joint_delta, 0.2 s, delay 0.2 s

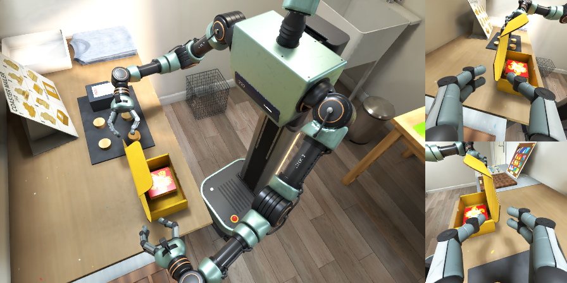R joints 4 40 92 106 -69 17, 528 -257 182, 38 86 -34, 91 -42 -3, 37, tips 0 -27 145, 12 27 146, -12 27 146. L joints 41 12 51 79 -98 2, 613 132 184, -1 -94 -34, -100 -1 3, 36, tips 0 27 145, 12 -26 146, -12 -26 146. Torso joints 747. Base. Camera 666 412 1028, -39 -43 -82, -81 58 7

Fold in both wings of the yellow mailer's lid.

R526430493421487516493t500505499i500496500m500496499 L488464507474527494492t500495499i500504500m500504500 B500500500
